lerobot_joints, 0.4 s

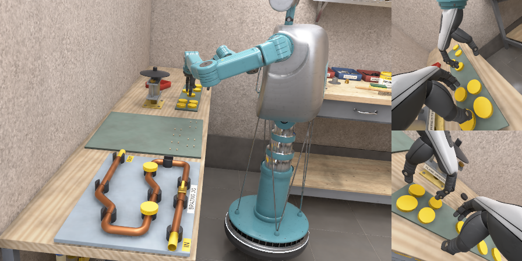R joints 52 22 -60 111 20 -93 59, 488 -61 90, 0 0 -100, 100 10 0, 62, tips 16 8 125, 24 85 126, 7 85 125. L joints 69 33 -73 95 71 -57 -5, 509 60 90, 0 0 -100, -46 89 0, 61, tips 15 -9 125, 24 -85 126, 7 -85 126. Torso joints 316. Base. Camera -180 1845 634, 31 -88 -37, -93 -36 8
{"right_j1.pos": 52.4, "right_j2.pos": 22.0, "right_j3.pos": -60.4, "right_j4.pos": 111.4, "right_j5.pos": 19.9, "right_j6.pos": -93.3, "right_j7.pos": 58.7, "right_grip.pos": 64, "right_thumb_x.pos": 15.5, "right_thumb_y.pos": 8.5, "right_thumb_z.pos": 124.7, "right_index_x.pos": 24.0, "right_index_y.pos": 85.5, "right_index_z.pos": 125.7, "right_middle_x.pos": 6.5, "right_middle_y.pos": 85.2, "right_middle_z.pos": 125.1, "left_j1.pos": 69.4, "left_j2.pos": 32.9, "left_j3.pos": -72.7, "left_j4.pos": 95.2, "left_j5.pos": 70.6, "left_j6.pos": -56.6, "left_j7.pos": -5.2, "left_grip.pos": 64, "left_thumb_x.pos": 15.4, "left_thumb_y.pos": -9.0, "left_thumb_z.pos": 125.0, "left_index_x.pos": 23.6, "left_index_y.pos": -85.3, "left_index_z.pos": 125.5, "left_middle_x.pos": 6.5, "left_middle_y.pos": -85.2, "left_middle_z.pos": 125.6, "t1.pos": 316.1, "forward.pos": 0.0, "left.pos": 0.0, "turn_left.pos": 0.0}

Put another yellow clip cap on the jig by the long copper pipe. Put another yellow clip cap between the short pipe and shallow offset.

{"right_j1.pos": 54.6, "right_j2.pos": 26.4, "right_j3.pos": -55.9, "right_j4.pos": 102.9, "right_j5.pos": 25.6, "right_j6.pos": -84.3, "right_j7.pos": 50.6, "right_grip.pos": 65, "right_thumb_x.pos": 16.1, "right_thumb_y.pos": 8.9, "right_thumb_z.pos": 124.6, "right_index_x.pos": 23.9, "right_index_y.pos": 85.4, "right_index_z.pos": 124.9, "right_middle_x.pos": 6.5, "right_middle_y.pos": 85.2, "right_middle_z.pos": 125.1, "left_j1.pos": 69.5, "left_j2.pos": 26.6, "left_j3.pos": -72.7, "left_j4.pos": 92.3, "left_j5.pos": 54.5, "left_j6.pos": -59.5, "left_j7.pos": 19.1, "left_grip.pos": 63, "left_thumb_x.pos": 15.4, "left_thumb_y.pos": -9.1, "left_thumb_z.pos": 124.9, "left_index_x.pos": 23.7, "left_index_y.pos": -85.8, "left_index_z.pos": 125.5, "left_middle_x.pos": 6.5, "left_middle_y.pos": -85.4, "left_middle_z.pos": 125.6, "t1.pos": 316.1, "forward.pos": 0.0, "left.pos": -0.2, "turn_left.pos": 0.0}
